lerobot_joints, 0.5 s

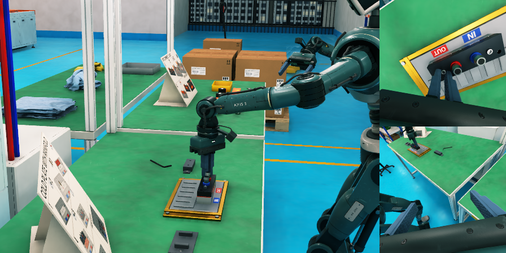R joints -16 65 30 121 -64 75 -49, 365 -287 270, 29 77 -57, 94 -35 0, 110. L joints 61 71 -73 71 85 -77 -25, 446 537 71, -1 -1 -100, 42 91 -1, 9. Torso joints 430. Base. Camera -86 1964 626, 37 -89 -26, -92 -39 2
{"right_j1.pos": -16.4, "right_j2.pos": 64.8, "right_j3.pos": 30.0, "right_j4.pos": 120.9, "right_j5.pos": -64.0, "right_j6.pos": 75.0, "right_j7.pos": -48.9, "right_grip.pos": 100, "left_j1.pos": 60.6, "left_j2.pos": 70.9, "left_j3.pos": -73.3, "left_j4.pos": 71.2, "left_j5.pos": 85.1, "left_j6.pos": -76.7, "left_j7.pos": -25.1, "left_grip.pos": 8, "t1.pos": 430.0, "forward.pos": 0.0, "left.pos": 0.0, "turn_left.pos": 0.0}

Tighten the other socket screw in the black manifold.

{"right_j1.pos": -16.4, "right_j2.pos": 64.8, "right_j3.pos": 30.0, "right_j4.pos": 120.9, "right_j5.pos": -64.0, "right_j6.pos": 75.0, "right_j7.pos": -48.9, "right_grip.pos": 100, "left_j1.pos": 58.7, "left_j2.pos": 72.1, "left_j3.pos": -71.6, "left_j4.pos": 73.5, "left_j5.pos": 84.7, "left_j6.pos": -76.6, "left_j7.pos": -88.2, "left_grip.pos": 0, "t1.pos": 430.0, "forward.pos": 0.1, "left.pos": 0.1, "turn_left.pos": 0.0}
